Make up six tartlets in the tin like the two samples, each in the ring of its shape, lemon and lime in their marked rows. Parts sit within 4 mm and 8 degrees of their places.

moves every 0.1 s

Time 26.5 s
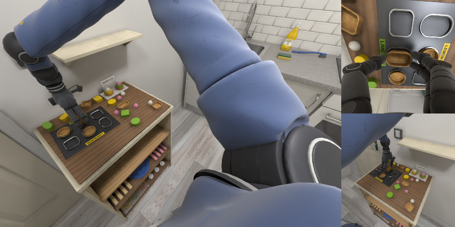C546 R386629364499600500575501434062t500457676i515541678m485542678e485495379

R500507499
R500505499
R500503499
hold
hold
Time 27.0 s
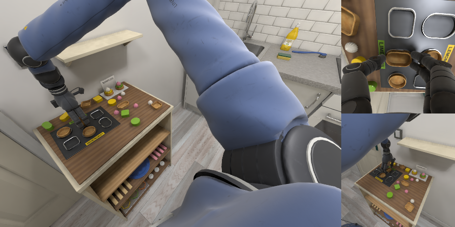C546 R386632364499600500575501434062t500457676i515541678m485542678e484497379

R500500498t500508499i500493499m500493499
Rt500503500i500498500m500498500
Rt500499500i500501500m500501500
Rt500498500i500503500m500502500
R500498499t500497500i500504500m500503500
R500495499499501501500t500496500i500504500m500504500
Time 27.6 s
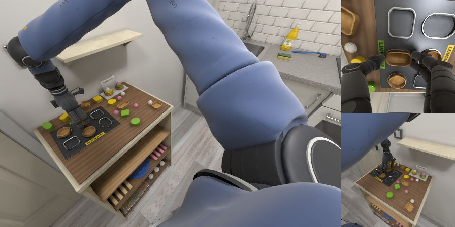C546 R386632364499600500575501434068t500454677i515545678m485545678e484497379

R501489498495505503500t500496500i500505500m500505500
R504486498490510505500i500503500m500503500
R511486496488512507500
R516488496487512508500
R516489502487512508500e553518526
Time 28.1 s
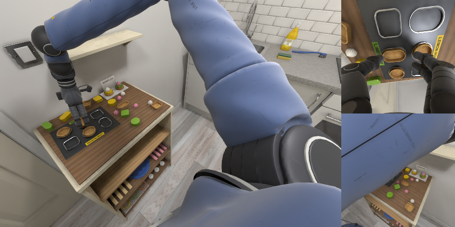C546 R390626362487598483562495422075t500451676i515548678m485548678e501502389

R513490510488512509500e553522524
R507492515488512510500e552528523
R503495519488512510500
R499496521489511511500
R497496521490511512500
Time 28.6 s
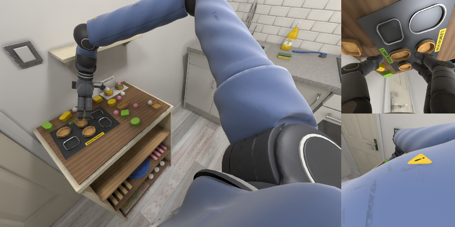C546 R392623370468590470547488413075t500451676i515548678m485548678e526514399

R495497521491511512500
R494498520492511513500
R493498520493511513500
R493498519493511514500
R491499519494511515500e533534506
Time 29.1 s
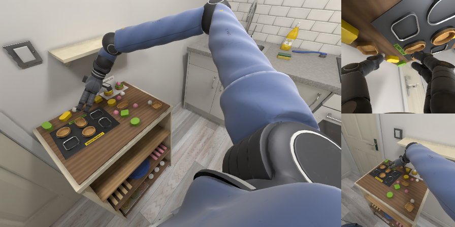C546 R388622382441574467531483406075t500451676i515548678m485548678e545531405

R491500518495510514500
R490499518497509512500
R490500517498507510500
R488500517
R487500516
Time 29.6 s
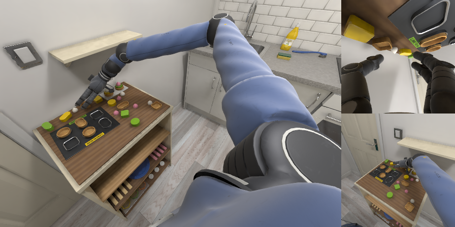C546 R382622393427562471523483404075t500451676i515548678m485548678e552543406

R486500516
R487502515e487503501
R488503513e488502501
R490504510e487502500
R493504505e493505501
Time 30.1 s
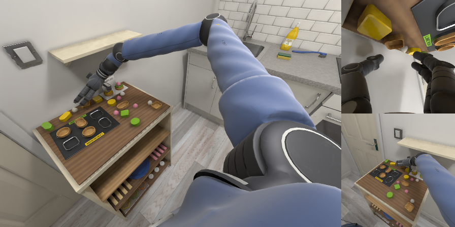C546 R376624400427562471523483404075t500451676i515548678m485548678e546543406

R497503502e497507501
R499501499e500504501
R500501498e499503500
hold
hold
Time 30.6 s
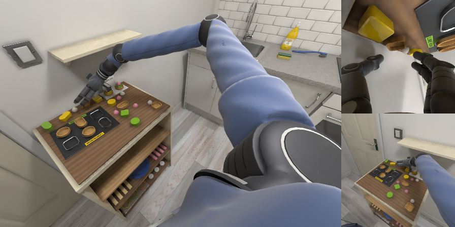C546 R375625400427562472523483404075t500451676i515548678m485548678e545543406

hold
hold
R500505499t500504500i500496500m500496500
R500511500t500505500i500495500m500495500
R500514500
R500513499t500503500i500498500m500498500
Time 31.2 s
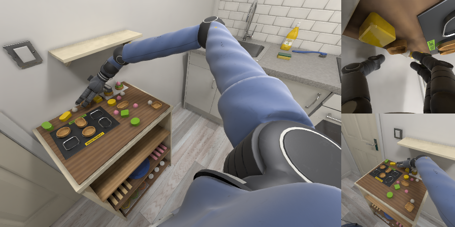C546 R375629401427562472523483404067t500455677i515544678m485544678e544546406

R500510498t500501500i500499500m500498500
R500506498t500504500i500497500m500497500
R500502499t500501500i500499500m500499500
Rt500499500
Rt500498500
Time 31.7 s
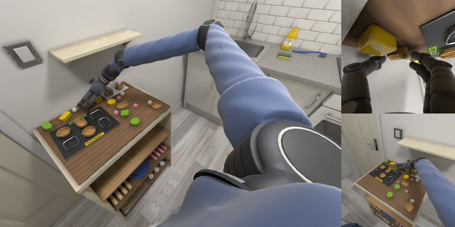C546 R375633401427562472523483404064t500456677i515542678m485542678e544548407

Rt500499500
Rt500508500i500494500
Ri500496501
Rt500508500i500492499
Ri500492498
Rt500503500i500492498
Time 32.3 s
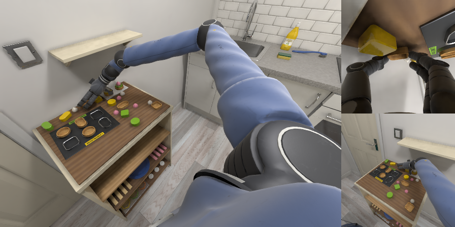C546 R375633401427562472523483404051t500465677i515534677m485542678e544548407

Ri500492498
Rt500503500i500492498
Rt500504500i500492498
Rt500506499
Rt500507498
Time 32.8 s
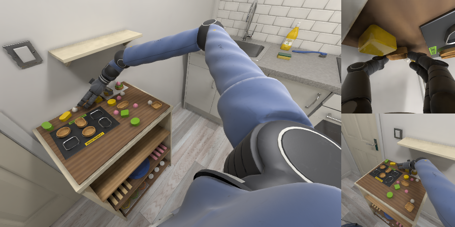C546 R375633401427562472523483404050t500465677i515531676m485542678e544548407

Rt500508498
Rt500509497
hold
hold
R500494498
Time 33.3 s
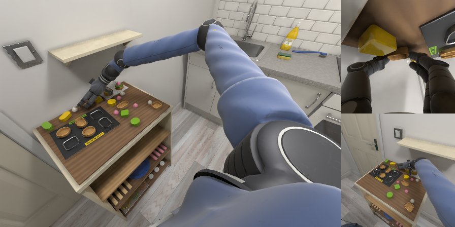C546 R375633401427562472523483404048t500467676i515533677m485542678e544548407

R501489497500499500500
R507483492500494500500
R515480485500489500500e507486499
R525482478500487500500
R532487472500486499500
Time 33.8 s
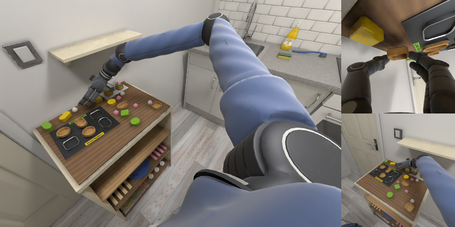C546 R384625394431562461537484408048t500467676i515533677m485542678e548542406

R535491469500485499500
R535494469500484500500e515493498
R531499472499484500500e511494499
R524503477499485499500e503494500
R514507486500488499500e493496500
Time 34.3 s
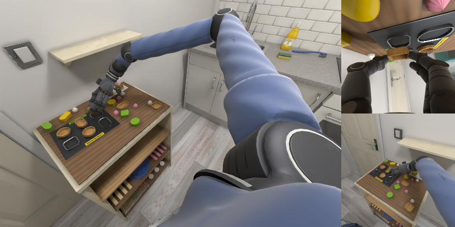C546 R399625380443562445559484421048t500467676i515533677m485542678e555539405

R505508493500490499500
R501506497
R500503498
hold
hold
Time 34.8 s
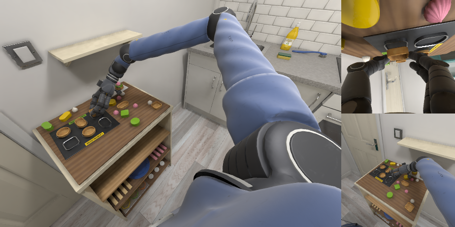C546 R400627379447562442564483425048t500467676i515533677m485542678e552538405

hold
hold
R499502500
R500506500
R500508500
R500507499
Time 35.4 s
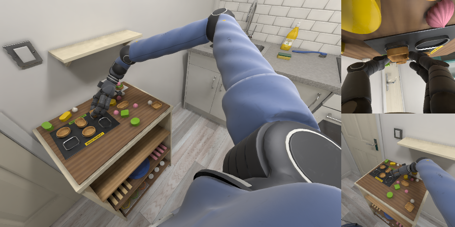C546 R400629380448562442564483425048t500467676i515533677m485542678e552539406

R500504498
R500503498
hold
hold
hold
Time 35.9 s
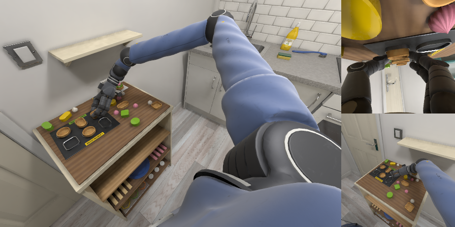C546 R400632380447562442564483425048t500467676i515533677m485542678e551540406

Rt500499501i500493499
R500500499t500499500i500498500
Ri500501500m500501500
R500499499t500499499i500503500m500503500
R500495499t500498500i500503500
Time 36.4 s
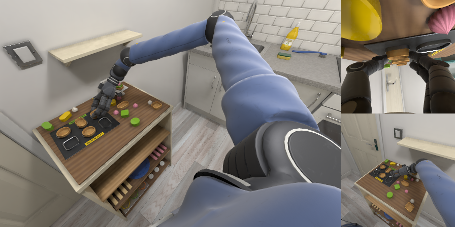C546 R400632380447562442564483425051t500465676i515535677m485543678e551540406

R502488500501499499500t500498500m500501500
R509481504505499495500t500496500i500502500m500498500
R517477509508500491500t500495500i500503500m500495500
R529479515510500489500i500503501e506461493
R540485522511499489500m500497500e510460491
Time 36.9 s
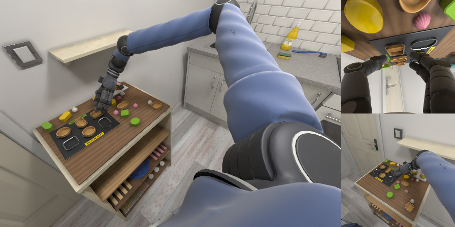C546 R405625383453570446562484424057t500460676i515538677m485542678e553528404

R545489526512499488500
R545492526512499488500
R539496522513499488500
R531501517513498488500e497485496
R519505509511498490500t500499501e489493499
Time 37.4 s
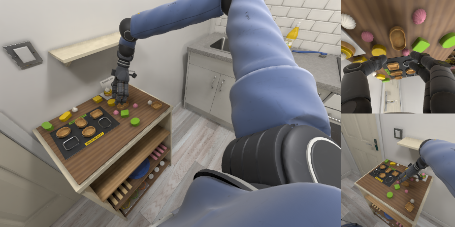C546 R428622397469588464560489421058t500459676i515540678m485540678e559514400

R508508503508498492500
R501506500505499495500
hold
R500499498
hold
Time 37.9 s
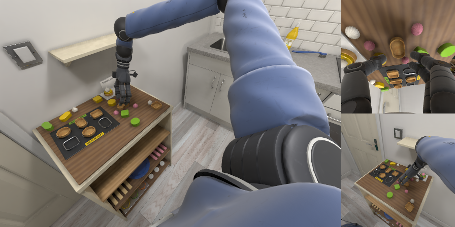C546 R431625398476593471561491421059t500458677i515540678m485540678e555512399

hold
hold
R499505498t500502499i500499500m500499500
R500511497500501500500t500506499i500496500m500496500
R500514497t500502500i500499500m500499500
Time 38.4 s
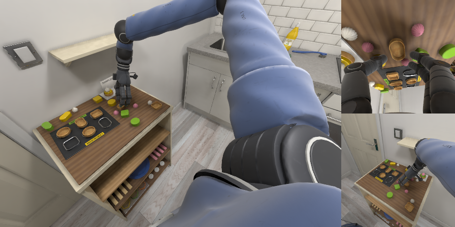C546 R430629398476593471560490421054t500461676i515538678m485538678e555513400

R500513498t500506499i500495499m500495499
R500510498t500499500i500501500m500500501
R500507498i500501500m500501500
R500503498
Rm500501500
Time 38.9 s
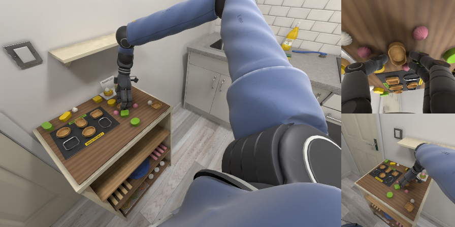C546 R430633397476593471560490421054t500461676i515538678m485539678e554516401

R500499499
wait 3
Rt500506501i500497502
Ri500492499
Rt500507500
Rt500508500i500492498
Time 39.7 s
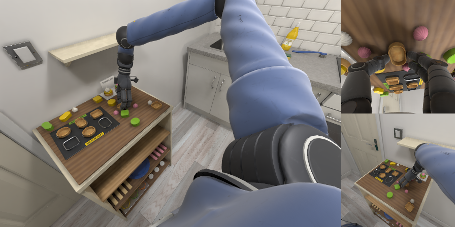C546 R430633398476593471560491421046t500467677i515532678m485539678e554517401

Rt500504500i500492498
Ri500492498
Ri500492498
Rt500500499
Rt500501498
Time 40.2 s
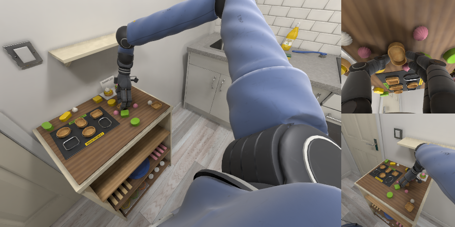C546 R430633398476593471560491421042t500468677i515526676m485539678e554517401

Rt500503498
Rt500505498
Rt500507498
hold
R500496499501501500500
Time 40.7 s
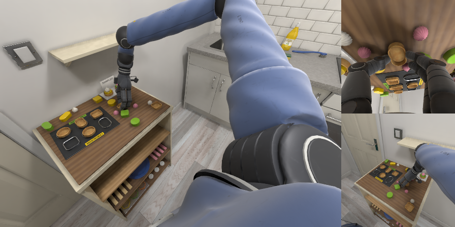C546 R430633398476593471560491420041t500469676i515527676m485539678e554517401

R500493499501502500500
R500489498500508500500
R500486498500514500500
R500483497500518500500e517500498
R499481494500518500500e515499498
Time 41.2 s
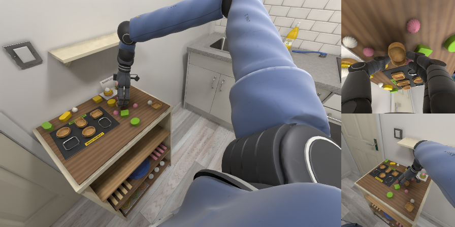C546 R430628397471593476545491411041t500470676i515527676m485539678e560516400

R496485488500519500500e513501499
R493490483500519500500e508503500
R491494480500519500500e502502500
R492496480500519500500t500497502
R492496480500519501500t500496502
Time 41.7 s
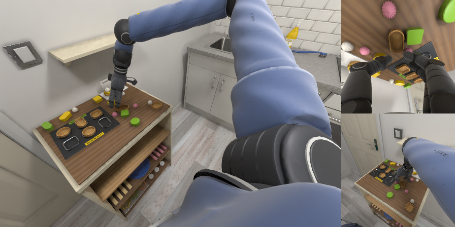C546 R427624390465593487512491401034t500474675i515522675m485539678e562516400

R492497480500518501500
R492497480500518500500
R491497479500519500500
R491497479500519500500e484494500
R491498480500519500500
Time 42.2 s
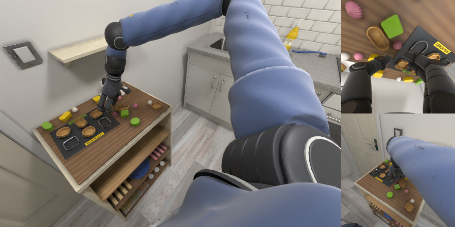C546 R423623380463593500477491403037t500470676i515522675m485539678e557514400

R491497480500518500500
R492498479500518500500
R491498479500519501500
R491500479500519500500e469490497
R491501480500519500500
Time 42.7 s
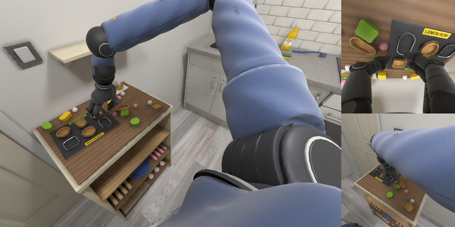C546 R418623370466593513443490418037t500470676i515522675m485539678e543510399

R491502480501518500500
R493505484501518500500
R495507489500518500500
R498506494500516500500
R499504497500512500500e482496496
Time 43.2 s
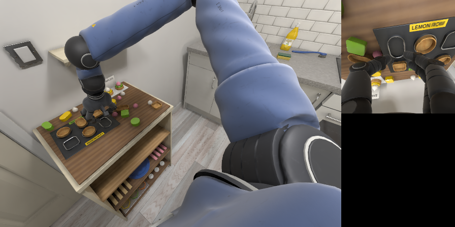C546 R416626365471593523422491438037t500470676i515522675m485539678e526507397

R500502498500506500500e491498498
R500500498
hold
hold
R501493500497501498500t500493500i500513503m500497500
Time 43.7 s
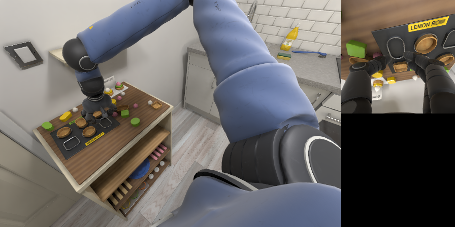C546 R416627365472593524419490443037t500470676i515522675m485539678e523506396

R504487502494501495500t500490500i500517503m500500499
R513485508491501493500t500491500m500501500
R523489514488502491500m500501500
R529492518486502490500
R530495519485502489500e528506504
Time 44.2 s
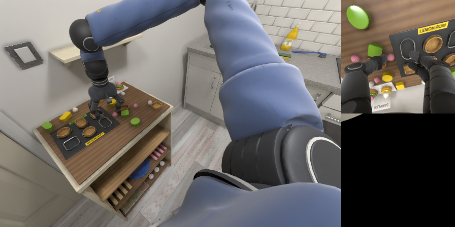C546 R426622371486599505416491447055t500460676i515538678m485538678e534506398

R530498519485502489500e523506503
R529500518485502489500e517507503
R525504515485502490500
R519507512486502490500
R511509507488501491500
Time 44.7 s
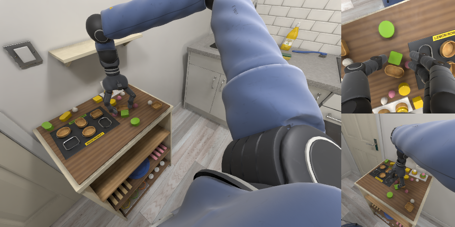C546 R439624379503598479413493452055t500460676i515538678m485538678e542509399

R504508503491501493500
R500504499
R500501498
hold
R500499499
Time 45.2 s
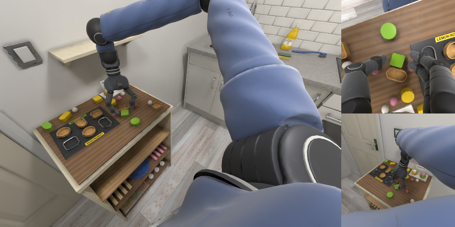C546 R439626379507596474412494453055t500460676i515538678m485538678e539511400

hold
hold
R500504499
R500510499
R500513500
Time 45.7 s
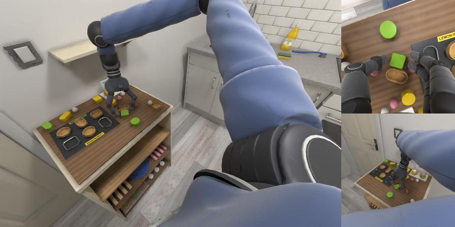C546 R439628379507596474412494453055t500460676i515538678m485538678e538513400

R499512500500500500500
R500509498
R500506498
hold
hold
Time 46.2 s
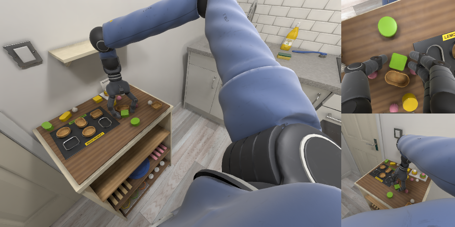C546 R439633379507596473412494453055t500460676i515538678m485538678e537516401

hold
Rt500507500m500497501
Rm500492498
Rt500507500m500492498
R500499498t500505500m500492498
Rm500492498
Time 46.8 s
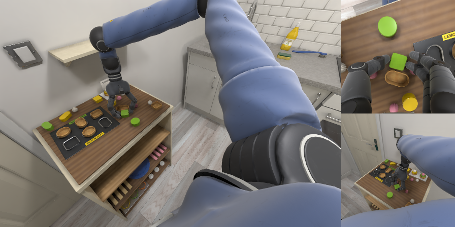C546 R439633379507596473412494453044t500468676i515538678m485531676e537516401

Rm500492498
Rt500502500m500492498
Rt500503500m500492498
Rt500505500
Rt500507499
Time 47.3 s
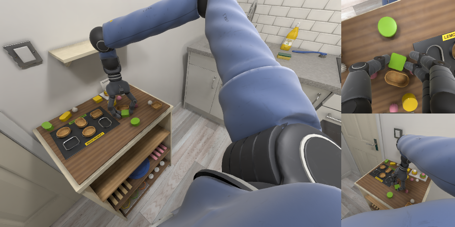C546 R439633379507596473412494453042t500468677i515538678m485527676e537516401

Rt500508498
Rt500509498m500493498
Re498498499
R500497499
R500494498500498500500
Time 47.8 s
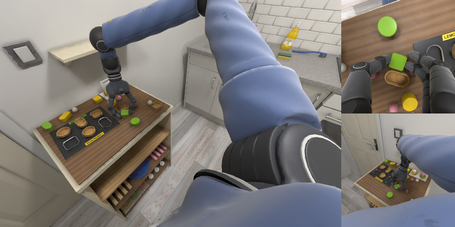C546 R439632379507596473412494453040t500471677i515538678m485528676e537514400

R502492496500492500500
R504489493500486500500
R505488490500482500500
R504487487500481499500
R501489485501481499500e482483493
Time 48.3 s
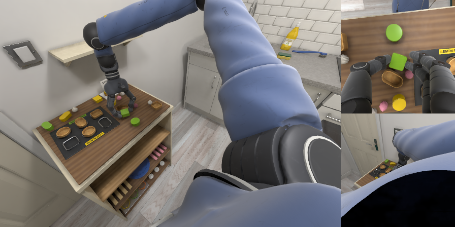C546 R441628376513596476426493433040t500471677i515538678m485528676e534509399

R496490484500481500500e477476489
R490490486500481500500e471471485
R487491489500481499500e469476485
R484493493500481500500e469484487
R484494495500481500500
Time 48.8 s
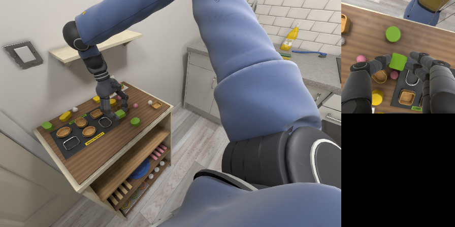C546 R437624370521596482454493412040t500471677i515538678m485528676e520497392

R483495497500481500500
R483496497501481500500
R482496498501481500500
R482496499501481500500
R482496500501481500500
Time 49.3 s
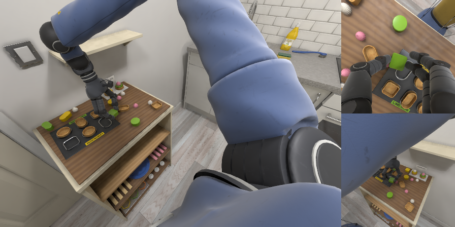C546 R428622370526596490487494401040t500471677i515538678m485528676e505491385

R482496501500482500500e473491486
R483496502500482500500
R483497502501481500500
R483498503501481500500
R483498502500481500500
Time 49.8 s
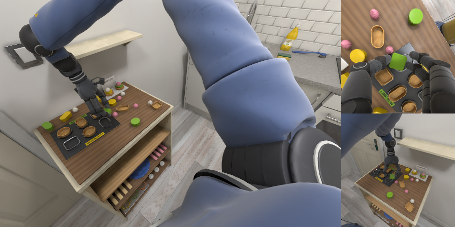C546 R419622372527596500521494402040t500471677i515538678m485528676e493487378

R483498503500481500500
R484498504501481500500
R484498504501481500500
R484498505501481501500e487502494
R484499505500481501500e488502494
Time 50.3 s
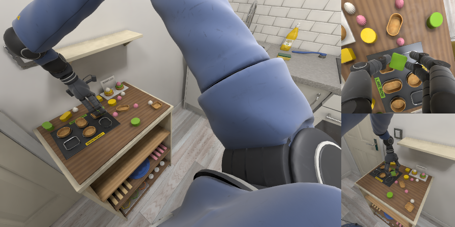C546 R410622375526596509553494415040t500471677i515538678m485528676e484485372

R485500506500481500500
R485501506501481500500
R485501506501481500500
R488503506501481500500
R491504504500482501500e498506503
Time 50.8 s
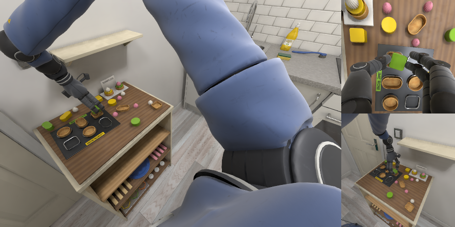C546 R403623379522596517579493439040t500471677i515538678m485528676e479484368

R495504502500485501500e502507506
R499502501500488501500
R500501499
hold
hold
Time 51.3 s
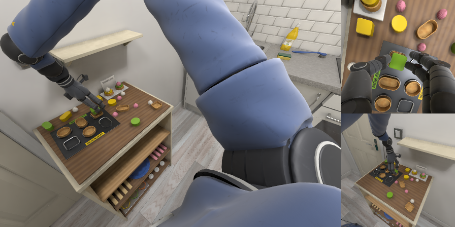C546 R401625380517596520588494453040t500471677i515538678m485528676e480484369

hold
hold
R499503498500498500500
R497507498500496500500
R498509498e494512505
R499508498e497516509
